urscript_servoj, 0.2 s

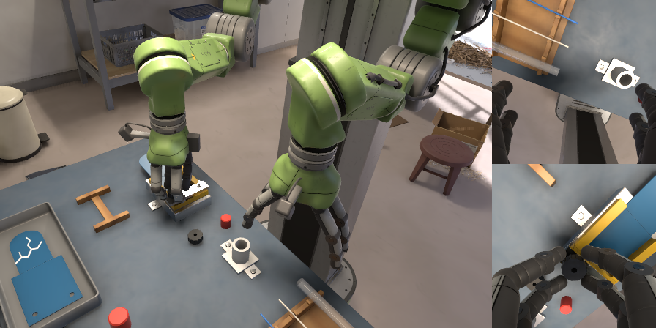R joints -24 -40 85 60 130 134 -62, 393 -61 887, 0 -1 -100, -81 -58 0, 15, tips 18 -16 147, 18 15 147, -18 15 147, -18 -16 147. L joints 0 -59 95 77 120 148 -137, 360 198 943, 0 0 -100, 23 -97 0, 126, tips 18 74 147, 18 -74 147, -18 -74 147, -18 74 147. Torso joints 726. Base. Camera 705 375 1377, -60 -50 -62, -67 74 5
servoj([-0.4169, -0.6953, 1.4890, 1.0520, 2.2668, 2.3421, -1.0780]) # right
rq_move(224) # right
set_thumb([0.018, -0.016, 0.147]) # right
set_index([0.018, 0.015, 0.147]) # right
set_middle([-0.018, 0.015, 0.147]) # right
set_ring([-0.018, -0.016, 0.147]) # right
servoj([0.0028, -1.0325, 1.6593, 1.3394, 2.0954, 2.5792, -2.3896]) # left
rq_move(0) # left
set_thumb([0.018, 0.074, 0.147]) # left
set_index([0.018, -0.074, 0.147]) # left
set_middle([-0.018, -0.074, 0.147]) # left
set_ring([-0.018, 0.074, 0.147]) # left
set_torso([0.726])
set_base([0.000, 0.000, 0.0000])

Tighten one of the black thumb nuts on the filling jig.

servoj([-0.4160, -0.7329, 1.5571, 0.9986, 2.2962, 2.2983, -1.5813]) # right
servoj([0.0027, -1.0354, 1.6644, 1.3377, 2.0921, 2.5830, -2.3920]) # left
set_torso([0.725])
set_base([0.000, 0.000, 0.0001])
